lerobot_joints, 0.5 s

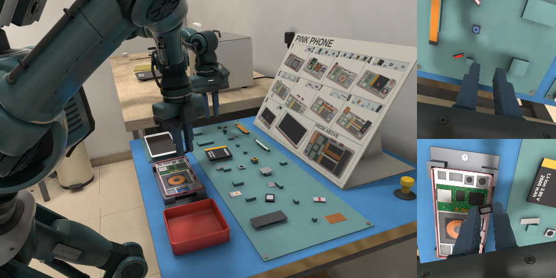R joints 131 20 -124 118 -60 60 -32, 356 -62 59, 1 0 -100, 94 34 1, 16. L joints 116 30 -117 92 -69 76 -34, 493 140 59, 2 0 -100, -100 -2 -2, 18. Torso joints 265. Base. Camera 222 -735 376, 26 88 -40, 95 -31 -9
{"right_j1.pos": 131.4, "right_j2.pos": 20.0, "right_j3.pos": -123.6, "right_j4.pos": 117.8, "right_j5.pos": -60.3, "right_j6.pos": 60.5, "right_j7.pos": -31.9, "right_grip.pos": 15, "left_j1.pos": 115.8, "left_j2.pos": 30.0, "left_j3.pos": -117.1, "left_j4.pos": 92.5, "left_j5.pos": -68.6, "left_j6.pos": 75.8, "left_j7.pos": -34.2, "left_grip.pos": 16, "t1.pos": 264.9, "forward.pos": 0.0, "left.pos": 0.0, "turn_left.pos": 0.0}

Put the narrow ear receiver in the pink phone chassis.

{"right_j1.pos": 135.2, "right_j2.pos": 11.7, "right_j3.pos": -124.6, "right_j4.pos": 122.3, "right_j5.pos": -57.6, "right_j6.pos": 51.9, "right_j7.pos": -4.6, "right_grip.pos": 10, "left_j1.pos": 115.8, "left_j2.pos": 30.0, "left_j3.pos": -117.0, "left_j4.pos": 92.5, "left_j5.pos": -68.6, "left_j6.pos": 75.9, "left_j7.pos": -34.2, "left_grip.pos": 16, "t1.pos": 264.3, "forward.pos": -0.1, "left.pos": 0.0, "turn_left.pos": 0.0}
